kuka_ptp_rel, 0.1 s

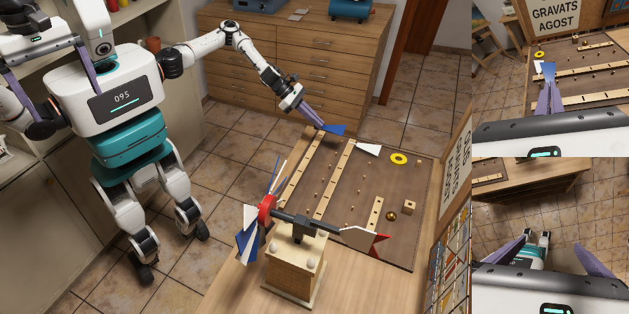R joints 166 23 -124 73 -27 115 -136, 330 -172 517, 0 0 -100, 0 -100 0, 128. L joints 79 98 -93 112 41 -38 59, 505 568 126, 75 27 -61, 32 -95 -3, 4. Torso joints 377. Base. Camera 1049 -259 888, -58 44 -69, 66 75 -8

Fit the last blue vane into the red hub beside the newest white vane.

L: PTP_REL {A1 0.00, A2 -1.06, A3 -1.17, A4 4.75, A5 -9.69, A6 -4.07, A7 8.09}
L: GRIP(0.4)
